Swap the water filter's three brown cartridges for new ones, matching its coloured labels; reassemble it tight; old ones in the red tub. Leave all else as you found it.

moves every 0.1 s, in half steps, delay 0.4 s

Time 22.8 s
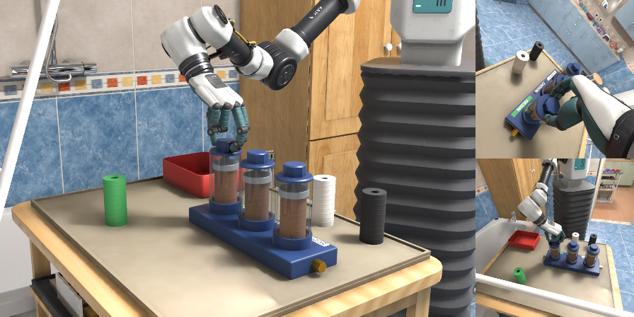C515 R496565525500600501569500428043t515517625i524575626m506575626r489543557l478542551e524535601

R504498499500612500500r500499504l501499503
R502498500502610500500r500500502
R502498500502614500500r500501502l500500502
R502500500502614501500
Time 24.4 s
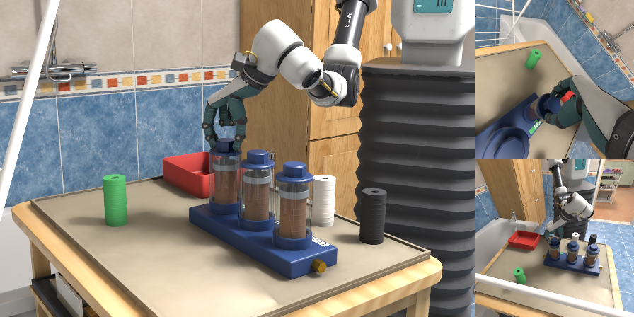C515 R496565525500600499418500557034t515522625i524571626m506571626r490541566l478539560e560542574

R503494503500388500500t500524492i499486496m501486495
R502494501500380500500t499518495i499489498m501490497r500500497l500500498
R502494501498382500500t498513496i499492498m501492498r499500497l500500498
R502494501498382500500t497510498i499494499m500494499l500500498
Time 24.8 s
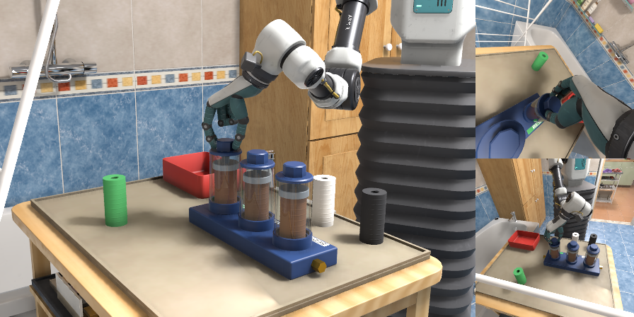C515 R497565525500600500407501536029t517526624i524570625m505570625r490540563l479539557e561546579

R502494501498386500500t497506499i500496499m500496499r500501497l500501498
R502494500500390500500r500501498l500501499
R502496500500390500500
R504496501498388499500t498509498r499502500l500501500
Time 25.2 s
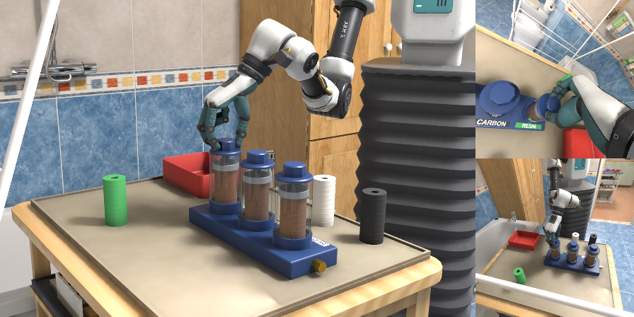C515 R497565525501600500409501459030t516524624i524570625m506570625r490540560l479539554e557553595

R502496501498386499500t499511498m500496499r500502499
R502496501500384498500t499512497i499495499m500495498l500501499
R502494500500386498500t500515497i499493499m500492498r500501499l500501499
R502494500500386498500t500515496
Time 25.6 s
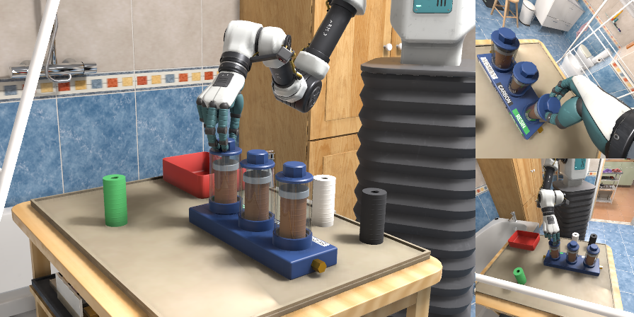C515 R497565525500600501472501404032t515523625i524569625m506570625r490541557l479540552e535546613

R501494498500388498500t500516496i499492498
R503494497500406498500t500514497i499493499m500493498
R504494499500436498500t499511498i499495499m500494498r500500499
R504494499500466498500t498510498i499496499m500496498
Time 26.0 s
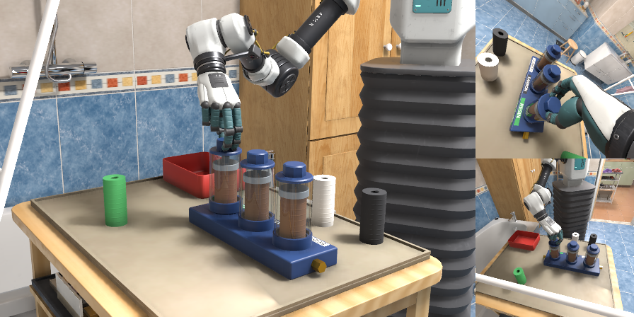C515 R496565525499600501548501412031t515524624i524569625m506570625r490543556l478541551e525537605

Rt498508498i499497499m500497499
Rt498506498i499498499r500500501l501500501
Rr500499502l501499502
Rt498510498i499496499m500496499
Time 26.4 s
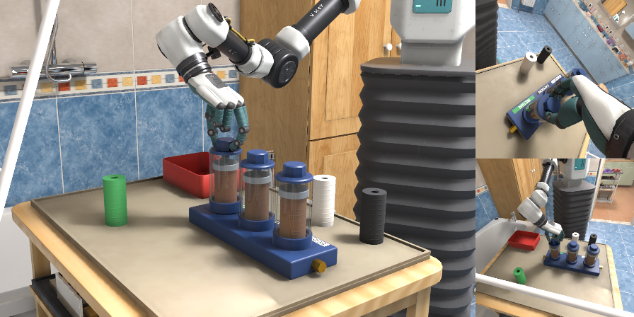C515 R496565525500600500588500452031t516523625i524569626m506569625r490543556l478542551e525531591

R504494499500502500500t499505500i500498500m500498500r500500499l499500500
R504494499500506502500t500500501i500501500m500501500l500501499
R504496499500520502500t500498500i500503500m500503500
R504496499500540500500t500496500i500505500m500505500l500500499
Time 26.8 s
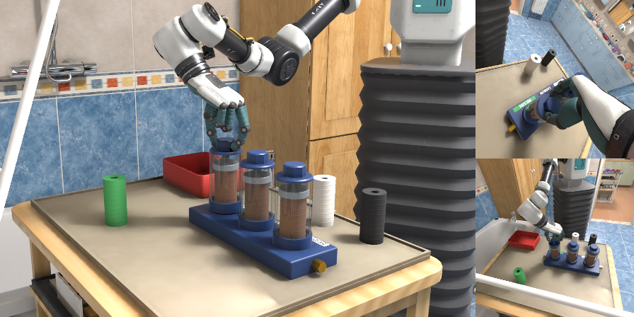C515 R496565525501600500589500455032t516522624i524569625m506570625r490543557l479541552e525530590

R502498501500568500500t499493499i500509500m500508500r500499502l500499501
R503498503500594500500t499493499i500507500r500497503
R503496503500610500500t499497500r500498506l501498505
R505496503498616500500r500499504l501499503
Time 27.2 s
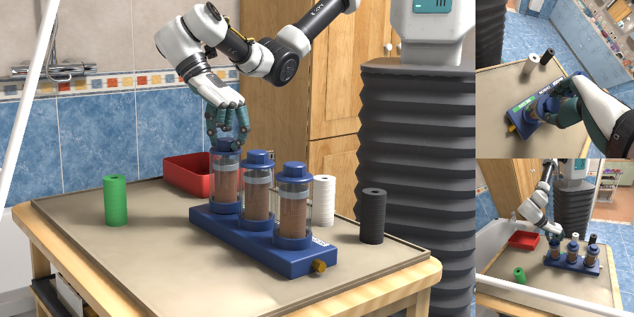C515 R496565525500600500585500447036t516520625i524571625m506571625r490543556l478542551e524532595

R504496501498614500500t500502500r500500503
R506498499500614500500r500500502l500500502
R503496497500614500500r500500502
R501498498500614500500r500500502
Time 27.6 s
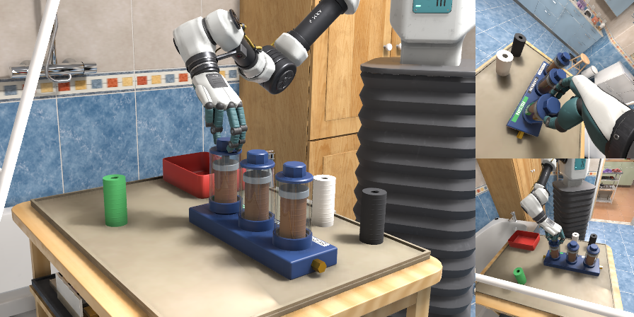C515 R496565525500600501535501406050t515514624i524579625m506578626r490540561l478540554e527540612

R502500500500612500500r500500502l500500502
R502500501502616500500r500500502
R504500501504616499500
R504498499504620501500l501500501
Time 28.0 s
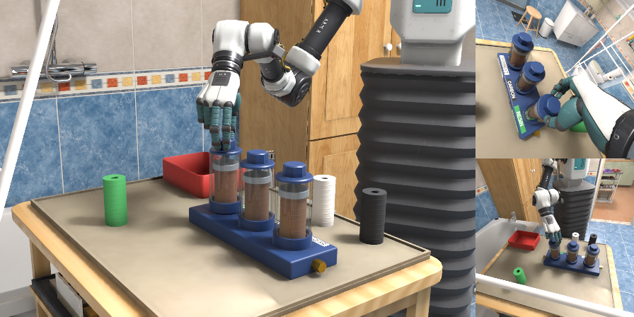C515 R497565525501600499458500409048t515516624i524579625m506579626r490540563l478540557e543550609

R504498499504620501500t500505500i500495500m500495500
R504498499502618500500
R504496499502606500500i500495500m500495500
R504496499502582500500t500504500i500495500m500495500
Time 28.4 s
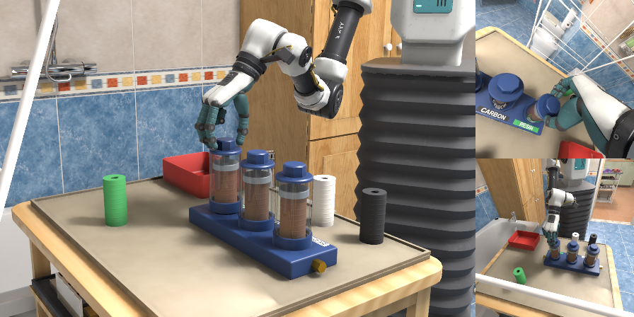C515 R496565525501600498410500457048t515516624i524579625m506579626r490540565l478539558e556553597

R504496501502554500500i500495500m500495500
R505496503502522500500t500503500
R504496501502492500500t500506499i499497499m500496498
R504496501502464500500t502526492i498487497m500487495r500500498l500500499
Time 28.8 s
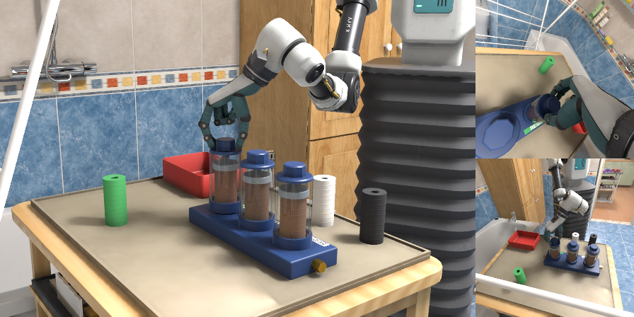C515 R496565525500600498406501534039t515520624i524574625m506574626r490540566l479539559e561546579

R504496501500438500500t504543481i497478492m499478490r500500497l500500497
R504496501500410500500t504543480i497476492m499477490
R502494501498392500500t503541481r500500497
R503494503498384500500t502536485i497479494m500479492r500500497l501501498
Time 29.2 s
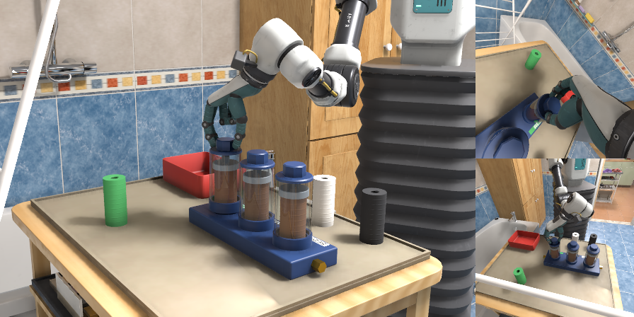C515 R496565525500600500414500550032t516523624i524570625m506571625r490540566l479539559e561544576

R502494501498382500500t501530489i498483495m501483494l501501498
R502494501500384500500t499522493i499487497m501487496r500500497l500501498
R502496501500386500500t498514496i499492498m501491497l500500498
R502496500498388500500t497509498i499495499m501494498r500501497l500500498
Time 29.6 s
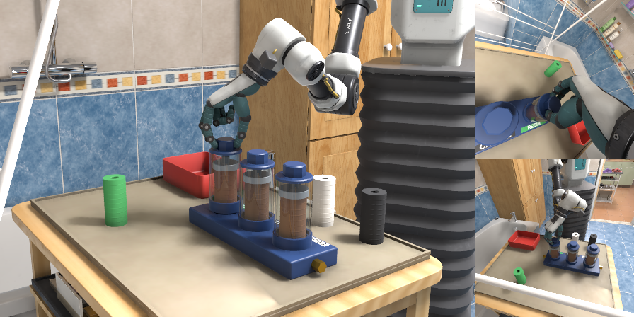C515 R497565525501600500400501500029t517526624i524569625m505570625r490540563l479539556e561550586

R504496499498388500500t497506499i499496499m501496499l500501498
R504496501500386498500t497505499i500497499
R502496501500388498500t499509499m500495499r499502500
R502496501500386498500t500515497i499494499m500492498
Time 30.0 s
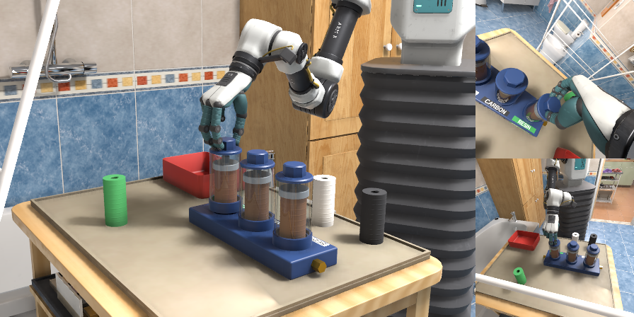C515 R496565525500600501431501428030t516524624i524569625m506570625r491540559l479541554e549552604

R502496500500384498500t501522494i498490498m500489496r499501500
R502496500500382498500t501523494i498489498m500488496r500501499
R502496500500388498500t501521494
R504494499500408498500t501519495i499491498m500490497l500500499
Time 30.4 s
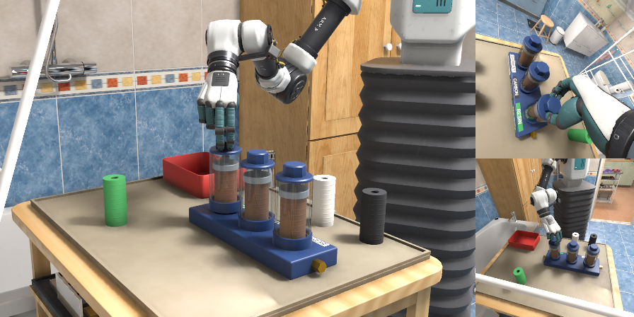C515 R497565525500600501501501400032t514523624i524569625m506570625r490541557l479542552e531543614

R504494499500438498500t500512497i499494498m500493498
R504496499500470500500t500504500i500499500m500498500l500500501
R504496499500498500500t499499500i500502500m500502500l500500501
R504496499500526500500t499497500i500504500m500504500
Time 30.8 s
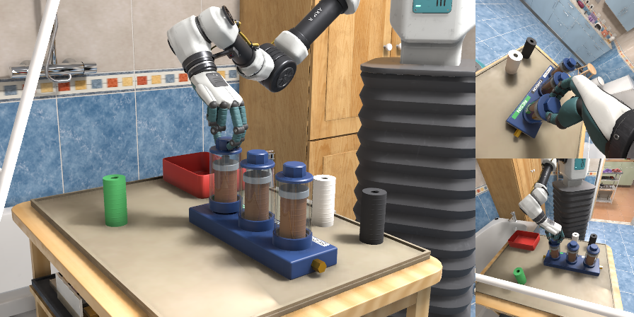C515 R497565525500600500578500437030t515523624i524568625m506569625r490543557l478542552e524533596

R502496501500552500500t499496500i500507500m500506500r500499501
R500498502502582500500t499493500i499509500m500508500r500499502l500500502
R503498503502604500500t499495500r500497504l501497503
R503498503500614500500t500498500i500503500r500497504l501499503
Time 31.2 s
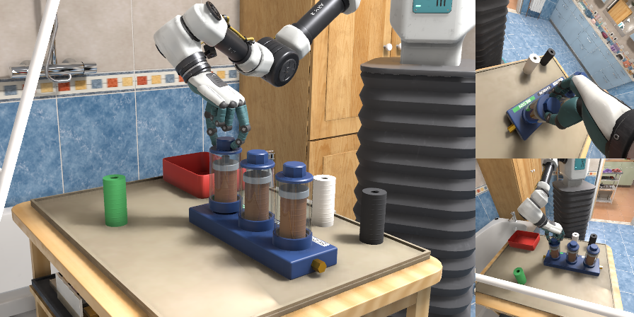C515 R497564525500600500588500452033t516521625i524569625m506569626r490543557l478542552e525531592

R504496501498614500500r500497504
R504496499498614500500r500500502l500500502
R503496497500612500500r500500502
R504498499500612502500r500500502l500500502
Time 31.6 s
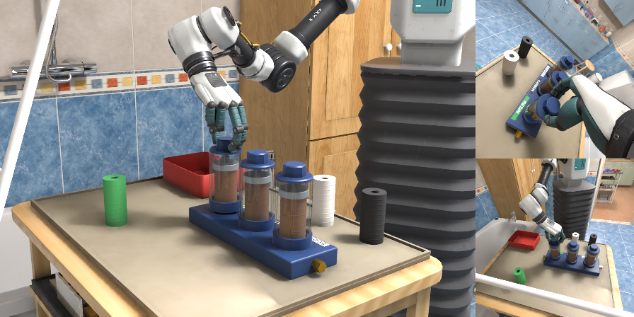C515 R496565525501600501544501410049t515514625i523578625m507578626r490541560l478540554e526539611

R502498500500612502500r500500502l500500502
R502498500502614501500
R502498500502616500500r500501501
R504498501502616500500r500501501l501500501
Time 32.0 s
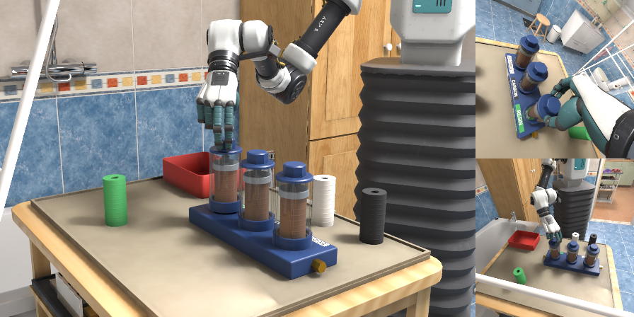C515 R497564525501600500478500403048t515515625i524578625m507579626r490539563l478540556e535546614

R504498501504618501500t500505500i500495500m500495500r500501501l501499501
R504498499504618501500t500506500
R504498499504614499500i500495500m500495500
R504498499502594500500t500505500i500495500m500495500
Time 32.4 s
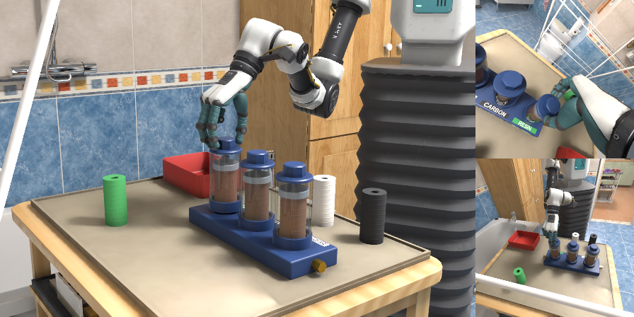C515 R496564525501600498415500447048t515515625i524578625m507579626r490539565l478540558e554553599

R504496499502568501500t500504499i499498500m500498499
R504496501502538501500t501521495i499490498m499490497r500500498l500500499
R505494503502516500500t504538485i498481494m499481492r500500497l500500497
Rt506548476i497474491m499475489l501500497
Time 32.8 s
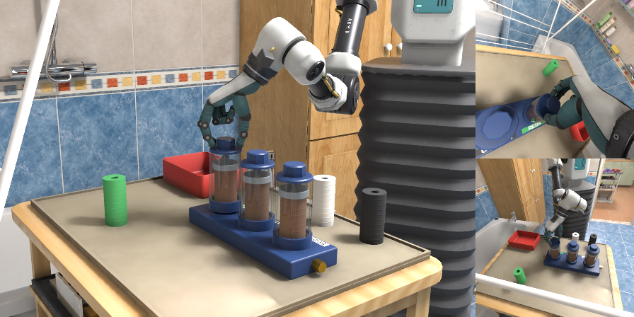C515 R496565525500600499403501524038t515520625i524573625m507574626r490540566l479539559e561548581

Rt505543479i497477492m499477490r500500497
Rt504540482i496478493m499478491r500500497l501501498
R503494503500490500500t503533487i497483495m499482494l500500498
R503494503500470500500t502525492i497487497m500486496r500500497l500500498
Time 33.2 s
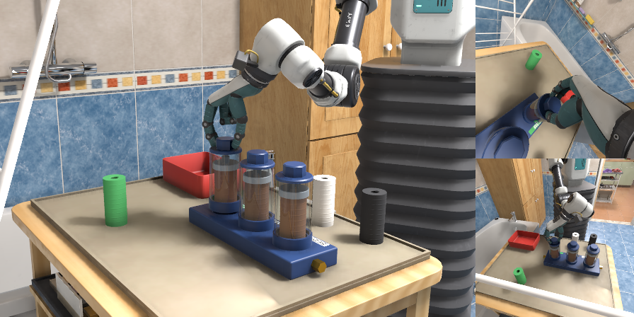C515 R496565525500600500416500554030t515525624i524570625m506571625r490540564l479539558e560543574

R503494503500442500500t501517495i499491498m500490497l500500498
R503496503500410500500t499511497i499494499m500494498r500501497l500501498
R503496503500388500500t498508498i499495499m500495499l500501498
R502496501500380500500t497506499i499496499m500496499
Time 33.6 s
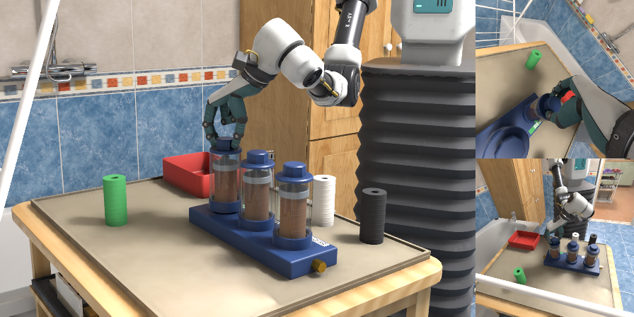C515 R496565524500600500415500553029t516526624i524570625m506571625r490540561l479539555e560543575

R502496501498380500500t497507499i499495499r499501499l500501499
R502494501498382500500t497513497i499493499m500493498
R502494501500384500500t499521494i499490498m500490497r499502499
R502496501500386500500t499520495l500501500
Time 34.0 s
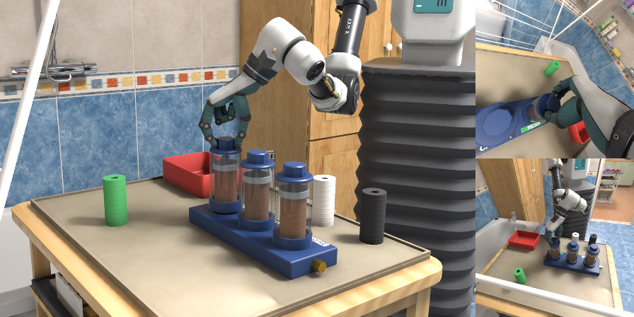C515 R497565525500600500400500491031t517524624i524570625m506571625r491541558l479540552e560552590

R502496501498388500500t498519495m500491497
R502496501498386499500t498516496i499492498m500492498
R502496501500386498500t498513497i499494499m500494499l500500499
R502496500500386498500t498512498
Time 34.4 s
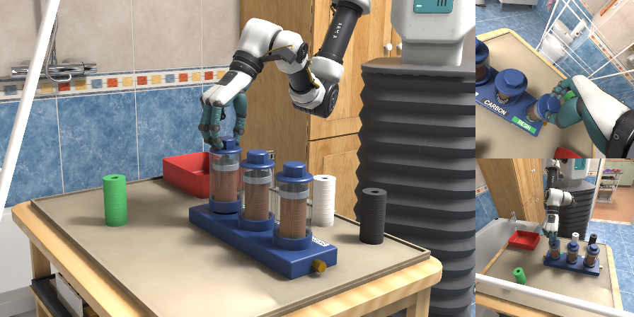C515 R496564525500600501437501422030t516524624i524569625m506570625r490542557l478541551e544551607

R502496500500384498500t498510498i499495499m500495499
R502496500498384499500t498509498i499496499r500500499
R502496500498382499500t497507498i499497499m501496499l501500501
R504496499500402498500t497506499m501497499r500500501
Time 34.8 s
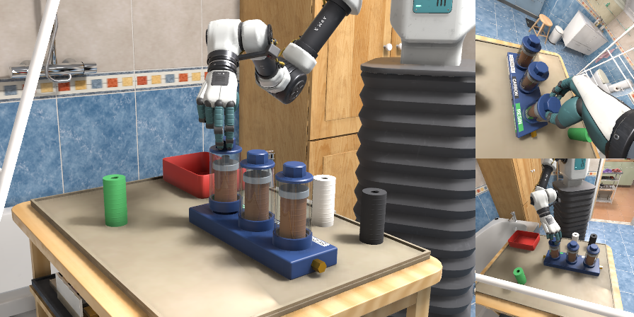C515 R497564525500600501499501400030t516524624i524569625m506570625r490543556l478542551e530543614

R504494499500426500500t498504499i500498499m500498499r500499502
R504494499500460500500t500502500i500499500m500499500r500500501
R504496499500490500500t501500500i500501500m499501500r500500499l499500499
R504496499500520500500t500498500i500503500m500503500
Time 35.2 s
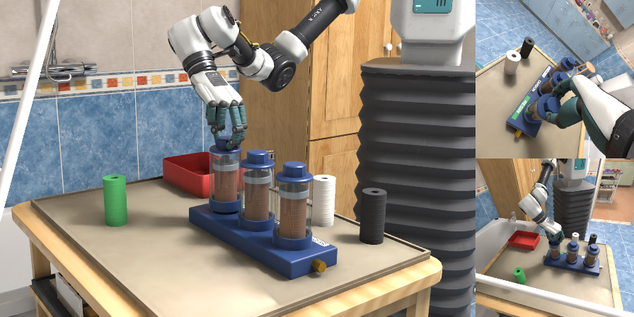C515 R496564525500600500577500436032t515523625i524570625m506570626r490543556l478542551e524532596

R504496501500544500500t499496500i500505500m500505500l500500499
R502496501500574500500t499492499i500509500m500508500r500499502l500500502
R502496501500598500500i500506500m500506500r500498506l501498505
R503496503498610500500t500497500m500503500l502497505
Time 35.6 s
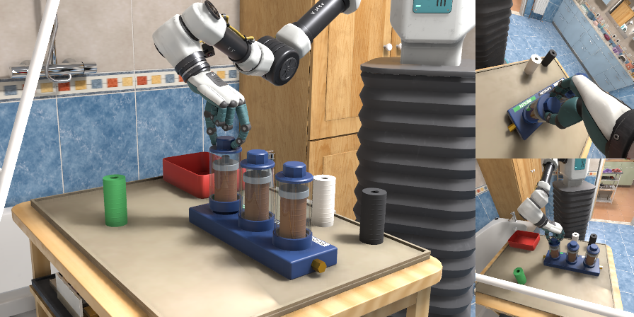C515 R496564525500600501589500455033t516522625i524570625m506570626r490543557l478542551e525530590

R505496503498614500500l501499504
R504498501498612500500r500500502l500500503
R505498497500612500500t500501500r500500502l500500503
R503498497500612500500r500500502
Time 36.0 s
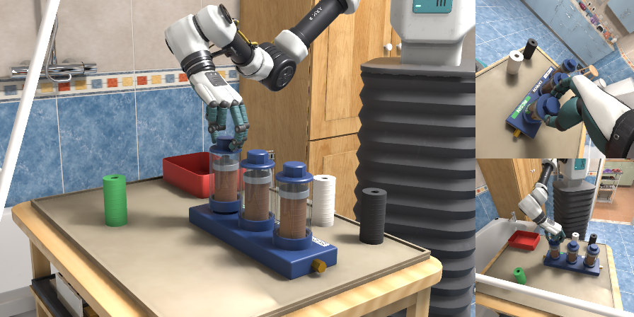C515 R496564525500600501552501414049t515514624i524578625m506578626r490541560l478540554e525538609

R503498497500612500500r500500502
R502498500500610502500r500500502l501500501
R502498500502614501500
R502498501504614499500
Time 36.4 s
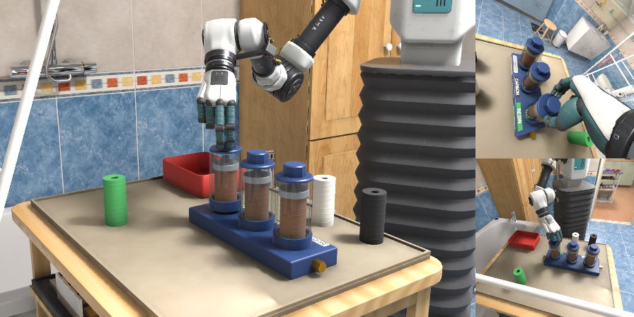C515 R497564525501600500477500403048t515515625i524578625m506579626r490540563l478539558e537548612

R504498501504614499500t500504500i500496500m500496500
R504498499502614501500t500506500i500494500m500494500
R504498499502614501500t501519497i499491499m500491498r500500499l500500499
R504498499502596500500t500504500i500495500m500494500r500500501l500500501
